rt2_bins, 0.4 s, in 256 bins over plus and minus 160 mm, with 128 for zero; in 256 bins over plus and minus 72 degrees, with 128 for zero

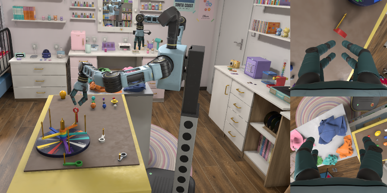R 354 -442 371, 0 0 -100, 0 100 0, 112, tips 19 -66 131, 19 66 131, -19 66 131, -19 -66 131. L 564 241 125, 18 19 -97, 78 57 26, 14, tips 18 15 131, 19 -15 131, -19 -16 131, -19 16 131. Base. Camera -134 1639 766, 18 -92 -36, -98 -22 5

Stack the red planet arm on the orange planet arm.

0 128 128 128 128 128 128 0 128 128 128 128 128 128 128 128 128 128 128 128 127 147 134 113 133 105 195 128 131 128 128 124 128 128 125 128 128 131 128 128 128 128
